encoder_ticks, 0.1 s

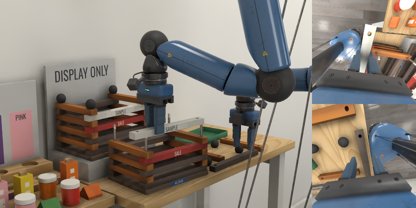R joints -9 -21 106 0 -84 -81, 296 -182 853, 1 0 -100, -100 0 -1, 46. L joints 21 -22 133 0 -112 -116, 276 289 1002, 0 0 -100, 100 -10 0, 23. Torso joints 830. Base. Camera -595 1233 1323, 66 -72 -19, -74 -68 -1
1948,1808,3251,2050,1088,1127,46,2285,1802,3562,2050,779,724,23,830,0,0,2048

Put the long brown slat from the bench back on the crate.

1948,1813,3227,2050,1108,1127,46,2285,1802,3562,2051,778,724,0,830,0,0,2048
